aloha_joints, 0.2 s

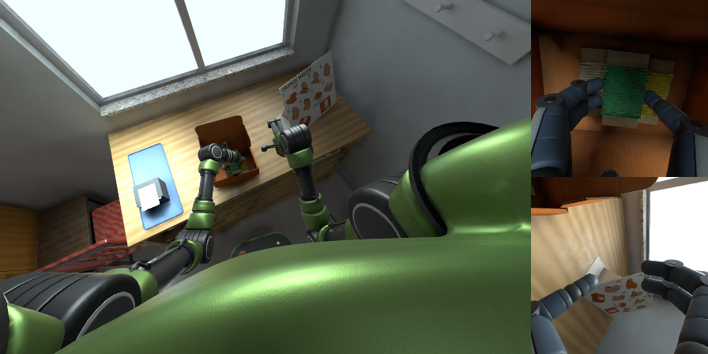R joints -5 -6 135 -1 -106 2, 535 -184 1049, 89 5 -45, 45 3 89, 48, tips 0 -33 129, 12 32 131, -12 32 131. L joints -18 10 85 35 -72 102, 560 15 819, 21 1 -98, 5 -100 0, 50, tips 0 39 145, 12 -28 147, -12 -28 147. Torso joints 662. Base. Camera 90 -18 1645, 39 -12 -91, -29 -96 0
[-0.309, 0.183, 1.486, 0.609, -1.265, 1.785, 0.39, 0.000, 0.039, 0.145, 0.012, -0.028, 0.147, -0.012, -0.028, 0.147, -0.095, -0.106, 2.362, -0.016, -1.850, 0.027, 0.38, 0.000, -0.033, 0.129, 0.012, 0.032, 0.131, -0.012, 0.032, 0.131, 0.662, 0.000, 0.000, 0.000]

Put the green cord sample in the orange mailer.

[-0.310, 0.183, 1.486, 0.609, -1.265, 1.785, 0.40, 0.000, 0.041, 0.145, 0.012, -0.030, 0.147, -0.012, -0.029, 0.147, -0.096, -0.107, 2.362, -0.016, -1.850, 0.027, 0.38, 0.000, -0.033, 0.129, 0.012, 0.032, 0.131, -0.012, 0.032, 0.131, 0.662, 0.000, 0.000, 0.000]
